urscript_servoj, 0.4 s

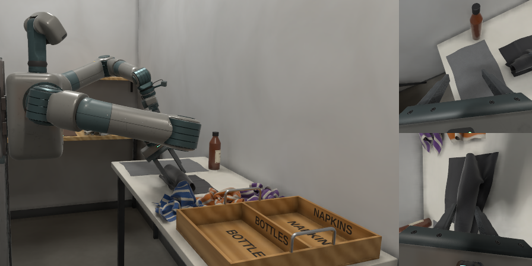R joints 81 33 -94 134 -135 96 11, 552 -110 34, 55 -1 -83, -83 2 -55, 56. L joints 115 42 -106 124 80 -76 67, 593 184 180, 43 -1 -90, -25 -96 -11, 100. Torso joints 609. Base. Camera 32 -1506 445, 40 90 -16, 92 -40 4
servoj([1.4082, 0.5676, -1.6361, 2.3315, -2.3480, 1.6815, 0.1980]) # right
rq_move(143) # right
servoj([2.0028, 0.7409, -1.8499, 2.1676, 1.4021, -1.3338, 1.1753]) # left
rq_move(56) # left
set_torso([0.609])
set_base([0.000, 0.000, 0.0000])

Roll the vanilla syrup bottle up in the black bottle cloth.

servoj([1.4007, 0.5630, -1.6378, 2.3588, -2.3433, 1.7034, 0.2217]) # right
rq_move(151) # right
set_base([0.000, 0.000, 0.0005])
